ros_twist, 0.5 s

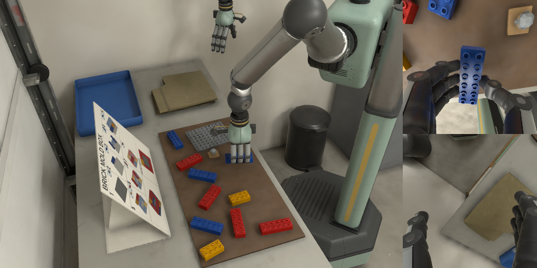R 559 23 233, 0 0 -100, 0 100 0, 126, tips 0 -75 145, 23 74 147, 0 74 147, -23 74 147. L 255 491 69, -1 1 -100, 54 -84 -1, 25, tips 0 22 144, 23 -21 146, 0 -21 146, -23 -21 146. Base. Camera -160 1326 938, 43 -64 -64, -85 -52 -6

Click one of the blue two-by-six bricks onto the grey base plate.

right_twist: {linear: {x: 0.001, y: 0.001, z: -0.001}, angular: {x: 0.00, y: 0.00, z: 0.00}}
right_gripper: {position: 0.126}
right_thumb: {thumb_x: 0.000, thumb_y: 0.000, thumb_z: 0.000}
right_index: {index_x: 0.000, index_y: 0.000, index_z: 0.000}
right_middle: {middle_x: 0.000, middle_y: 0.000, middle_z: 0.000}
right_ring: {ring_x: 0.000, ring_y: 0.000, ring_z: 0.000}
left_twist: {linear: {x: 0.213, y: -0.073, z: 0.007}, angular: {x: 0.00, y: 0.01, z: 0.57}}
left_gripper: {position: 0.011}
left_thumb: {thumb_x: 0.000, thumb_y: 0.000, thumb_z: 0.000}
left_index: {index_x: 0.000, index_y: 0.000, index_z: 0.000}
left_middle: {middle_x: 0.000, middle_y: 0.000, middle_z: 0.000}
left_ring: {ring_x: 0.000, ring_y: 0.000, ring_z: 0.000}
cmd_vel: {linear: {x: 0.000, y: 0.000}, angular: {z: 0.000}}
